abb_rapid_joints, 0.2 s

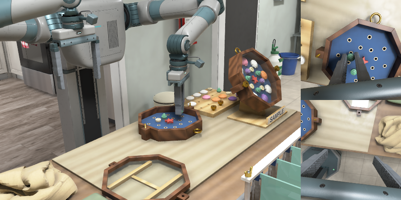R joints 112 69 -93 122 -74 101 -126, 463 -381 266, 0 0 -100, 0 -100 0, 128. L joints 99 12 -111 97 -83 70 -75, 570 -16 70, 0 0 -100, 39 -92 0, 21. Torso joints 654. Base. Camera 1359 -962 566, -66 66 -34, 72 69 -5
T_ROB_R: MoveAbsJ [112.1,69.0,-93.0,122.0,-74.0,100.6,-125.7], vmax, fine, tool0;
T_ROB_R: g_MoveTo 128.0;
T_ROB_L: MoveAbsJ [99.1,11.6,-111.4,96.9,-83.2,69.5,-74.9], vmax, fine, tool0;
T_ROB_L: g_MoveTo 20.8;
Set_torso [653.6];
Set_base [0.0,0.0,0.0];

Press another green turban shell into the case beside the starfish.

T_ROB_L: MoveAbsJ [97.5,11.3,-112.2,96.4,-84.8,68.5,-74.6], vmax, fine, tool0;
T_ROB_L: g_MoveTo 11.4;
Set_base [-0.1,-0.2,0.0];
